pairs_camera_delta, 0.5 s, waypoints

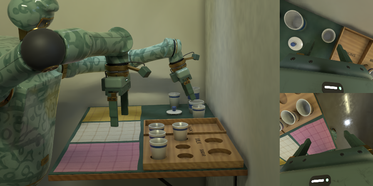R -57 67 1136, 4 98 21, -20 21 -96, 110. L 206 8 1621, 39 89 24, 12 21 -97, 74. Base. Camera 467, -4 -98 -21

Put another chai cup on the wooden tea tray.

R: position x=+0 y=+0 z=+0 | L: position x=+0 y=+0 z=+0 | base forward=+16 left=+3 turn_left=-0.5
